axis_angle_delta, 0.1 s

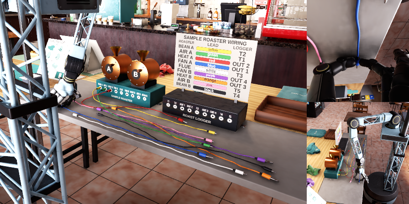R 344 435 10, -10 41 -91, -99 -7 8, 7, tips 0 -17 158, 30 106 170, 0 13 160, -30 110 169. Base. Camera -430 -820 586, 73 58 -36, 62 -78 3

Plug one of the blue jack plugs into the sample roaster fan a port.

position: 0.0 0.0 0.4; gripper: 0.0; thumb: 0.0 0.7 -0.4; index: 0.0 -0.8 0.5; middle: 0.0 -1.1 -0.6; ring: 0.0 -0.5 0.4
base: 0.0 0.0 0.0
